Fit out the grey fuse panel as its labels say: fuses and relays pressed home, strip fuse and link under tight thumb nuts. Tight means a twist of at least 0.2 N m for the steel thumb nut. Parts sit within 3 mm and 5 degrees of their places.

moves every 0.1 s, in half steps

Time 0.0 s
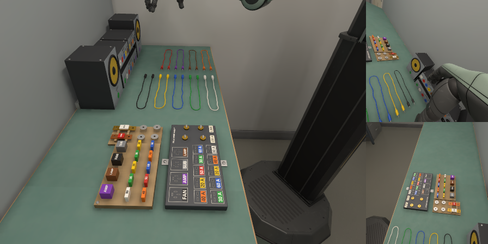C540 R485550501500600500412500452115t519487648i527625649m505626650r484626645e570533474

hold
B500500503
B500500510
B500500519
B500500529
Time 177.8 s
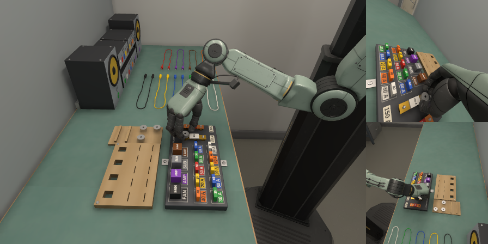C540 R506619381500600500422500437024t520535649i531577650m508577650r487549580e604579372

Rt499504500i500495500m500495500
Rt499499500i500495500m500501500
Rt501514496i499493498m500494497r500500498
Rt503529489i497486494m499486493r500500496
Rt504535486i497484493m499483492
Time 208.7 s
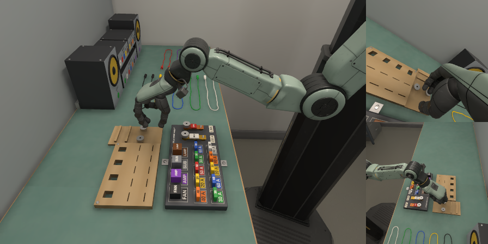C540 R477613384501600500401501517030t520531649i531581650m508581650r487548579e590575369

R442532481499470502500
R463536488499484502500
R484532496498494503500
R498524499
R503512499
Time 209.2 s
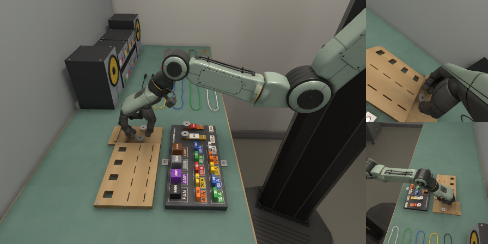C540 R468621381500600499400500502030t520531649i531581650m508581650r487548579e583572370

hold
hold
R500510500
R500520500
R502522501
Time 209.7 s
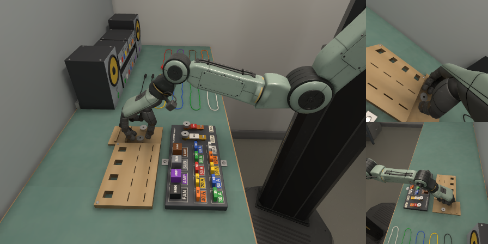C540 R468624381500600499400500502030t520531649i531581650m508581650r487548579e583572370

R500518500t500502500i500497500m500499500
R500510500t500505500i500494500m500495500
Rt500505500i500494500
Rt500505500i500494500m500495500
R500502500t500505500i500494500m500495500
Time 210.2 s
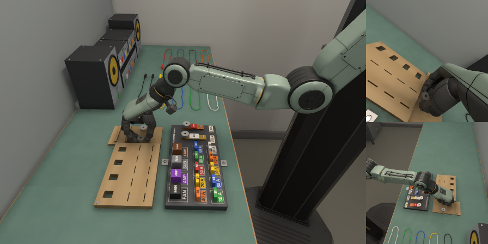C540 R468626381500600499400500502021t520535649i531575651m508576650r487548579e583572370

Rt500500499i500499499m500495500
Rt500505499i500497499m500499500
Rt500510497i499496498m499498498r500501498
Rt501515496i499493498m499497497r500500496
Rm500495497
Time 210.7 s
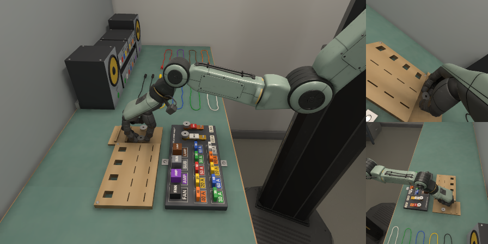C540 R468626381500600499400500502018t520537649i531573650m508574649r487549577e583572370

R500498500r500500497
R503482499t501509498i499495499m500496499r500500497
R512462500500498500500r500500497
R537446500500490500500r500501497
R566442501500478500500r500501497
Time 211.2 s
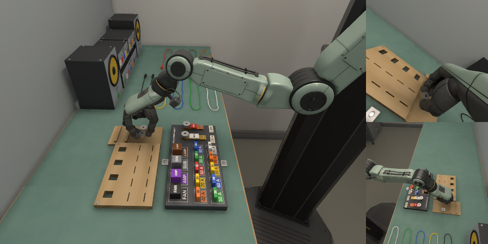C540 R470621381500600500400500500018t520537648i531573650m508575650r487548573e586573370

R590454500500466500500t501511497i499494498m500495498r500501497
R603470501501458498500t501512497i499493498r500501497
R607482501499450497500m500494498
R606490500499448497500r500501498
R606498500499450497500r500502499
